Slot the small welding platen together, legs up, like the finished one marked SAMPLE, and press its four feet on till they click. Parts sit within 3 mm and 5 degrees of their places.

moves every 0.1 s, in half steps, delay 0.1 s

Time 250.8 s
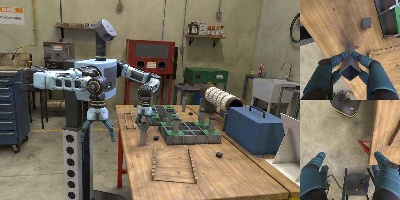C514 R450599471500600500598500520112t519436631i519564631m481564631r481436631e376546493 L496625571500600499596500473003t519510631i519490631m481488631r481513631e507568648

L499496503t499473483i500537471m500538472r500461471
L498480505t499475484
L500460513t498476485
L503446539500504500500
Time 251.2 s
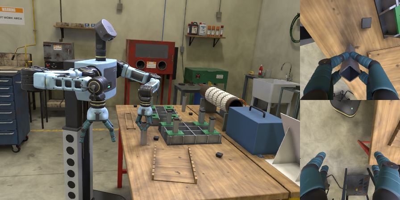C514 R450599471500600500598500520112t519436631i519564631m481564631r481436631e376546493 L496624572500600499596500473000t520506629i519492630m481490630r481511630e507568648

L509440569500508500500
L513446605502514499500
L518456629502516499500
L520464643503518501500
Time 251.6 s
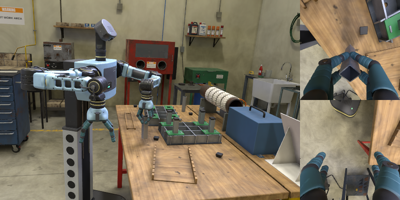C514 R450599471500600501598500520112t519436631i519564631m481564631r481436631e376546493 L498616580500600499595499470000t520506629i519492630m481490630r481511630e509565656

L521468650503520501500
L521470650503520501500
L521470650503520501500
L521470650503520501500
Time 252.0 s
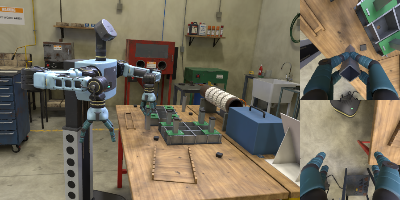C514 R450599472500600500598500520112t519436631i519564631m481564631r481436631e376546493 L501610603501600499592499460000t520506629i519492630m481490630r481511630e508562679

L521470650503520501500
L521470650503520501500
L521470650503518501500
L521472650502518499500
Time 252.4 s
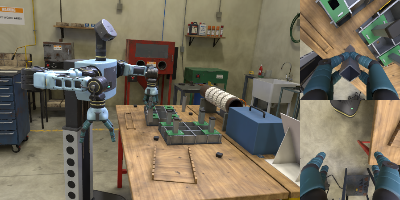C514 R450599472500600500598500520112t519436631i519564631m481564631r481436631e376546493 L505606626501600499587499450000t520506629i519492630m481490630r481511630e499559702

L521472650502518499500
L519476646502518499500t498477486m501537472r501462471
L517482638503518501500
L515500615503516501500
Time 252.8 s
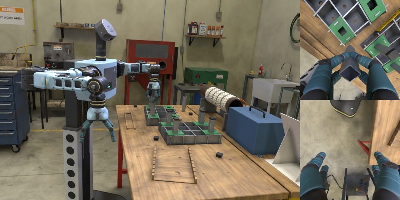C514 R450599472500600500598500520112t519436631i519564631m481564631r481436631e377546493 L509602650501600499582499442000t520506629i519492630m481490630r481511630e481555721

L511520588503512501500
L506532555
L502534528
L499524512
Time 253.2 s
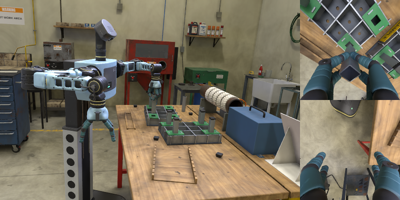C514 R450599472500600500598500520112t519436631i519564631m481564631r481436631e377546493 L511603665500600500577500436000t520506629i519492630m481490630r481511630e468552728

hold
hold
hold
hold
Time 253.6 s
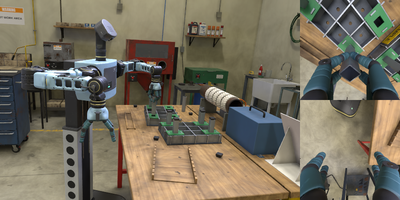C514 R450599472500600500598500520112t519436631i519564631m481564631r481436631e377546493 L511607667500600501577500436000t520506629i519492630m481490630r481511630e466553728

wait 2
L497498499
hold
Lt498478487i501536471m501537472r501462471
Li501536471m501537472r501462471
Li501536472m501537472r501462471
Li501536472m501537472r501462471
Li501536472m501537472r501462471
Li501536472m501537472r501462471
Lt497478487i501536472m501537472r501462471
Li501536471m501537471r501462470
Li502536471m502537471r501462470
Li502536471m502537472r502462471
Li502536471m502537472r502462471
Li502536471m502537472r502462471
Li502536471m502537471r502462471
L498500501i502536471m502537471r502462471
L500504500498502501500i502536471m502537471r502462471
L502510499i502536471m502537471r502462471
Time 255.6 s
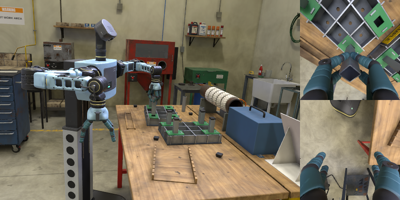C514 R450599472500600500598500520112t519436631i519564631m481564631r481436631e377546493 L511607667500600501577500436000t519507630i519492630m481490630r481511630e467553728

L502512499497502504500i502536471m502537471r502462471
L501514502i502536471m502537471r502462471
L499514503i502536471m502537471r502462471
L498514501i502536471m502537471r502462471
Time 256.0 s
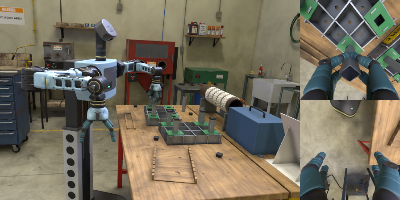C514 R450599472500600500598500520112t519436631i519564631m481564631r481436631e377546493 L512609666499600500576501435000t519507630i519492630m481490630r481511630e467553728

L498510501i502536471m502537471r502462471
Li502536471m502537471r502462471
Li502536471m502537471r502462471
Li502536471m502537471r502462471
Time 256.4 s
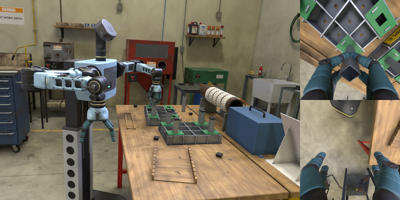C514 R450599472500600500598500520112t519436631i519564631m481564631r481436631e377546493 L512611666499600499576501435000t519507630i519492630m481490630r481511630e467553728

Lt498478488i502536471m502537471r502462471
Li502536471m502537471r502462471
L496504502i502536471m502537471r502462470
L496516502i502536471m502537471r502462470
L496530502i502536471m502537471r502462471
L498542501i502536471m502537471r502462471
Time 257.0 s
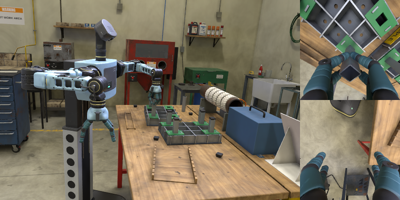C514 R450599472500600500598500520112t519436631i519564631m481564631r481436631e377546493 L512613666499600499576501435000t519507630i519492630m481490630r481511630e467554728

L498546501i502536471m502537471r502462470
L498544501t497478487i502536471m502537471r502462470
L497538499i502536471m502537471r502462470
L497530499i502536471m502537471r502462470
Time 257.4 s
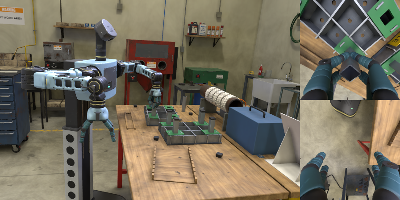C514 R450599472500600500598500520112t519436631i519564631m481564631r481436631e377546493 L512619666498600500576501435000t519507630i519492630m481490630r481511630e468555728

L498520501i502536471m502537471r502462470
Li502536471m502537471r502462470
Li502536471m502537471r502462470
Li502536471m502537471r502462470
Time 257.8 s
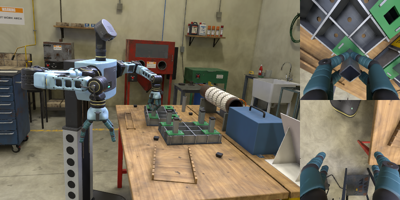C514 R450599472500600500598500520112t519436631i519564631m481564631r481436631e377546493 L512623666499600499576501435000t519507630i519492630m481490630r481511630e468556728

L498502501i502536471m502537471r502462470
Li502536471m502537471r502462470
Lt498483491i502529480m502530480r502469480
Lt499494498i501511495m501511495r501488495
L498500501t500501500i500499500m500499500r500501500
Lt500503500i500497500m500497500r500503500
L498498501t500505500i500496500m500496500r500505500
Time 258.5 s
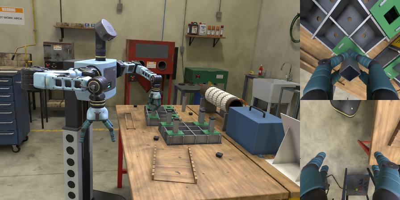C514 R450599472500600500598500520112t519436631i519564631m481564631r481436631e377546493 L512623666499600499576500435002t520508630i519490631m481487630r481512631e468556728

L499488503t499512500i500490500m500491500r500510500
L498472501t499513500i500489500m500490500r500511500
L498450501t499508500i500492500r500505500
L498432501t500502500i500497500m500499500r500500501
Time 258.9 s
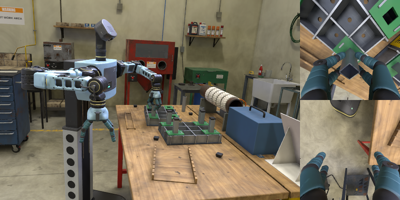C514 R450599472500600500598500520112t519436631i519564631m481564631r481436631e377546493 L512621666499600499576500435023t519520630i519481631m481479631r481522631e468555728

L496422502m500502500r500498500
L499420503i500501500r500498500
L498432501t500499501
L498448501
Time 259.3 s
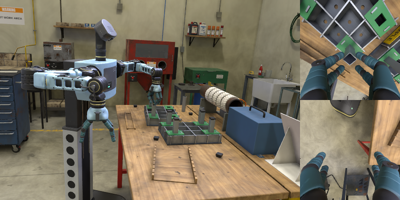C514 R450599472500600500598500520112t519436631i519564631m481564631r481436631e377546493 L512609666499600499576500435025t519520630i519479631m481479631r481521631e467553728

L496468502
hold
hold
hold
